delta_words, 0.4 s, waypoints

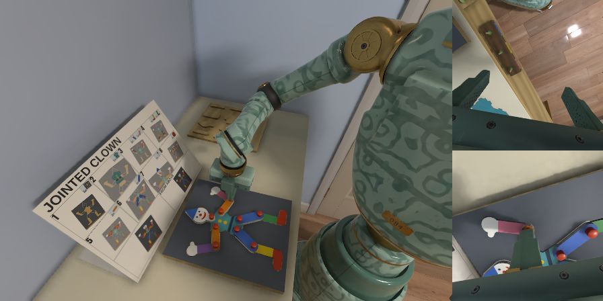R 18 552 386, -1 100 0, 94 1 -33, 0. L 218 425 3, 0 100 0, 53 0 -85, 110. Base. Camera 603, 1 69 72, 100 -1 0

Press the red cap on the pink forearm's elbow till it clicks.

R up 1 near 1 tipright 1 L left 2 tipaway 0 B500500500
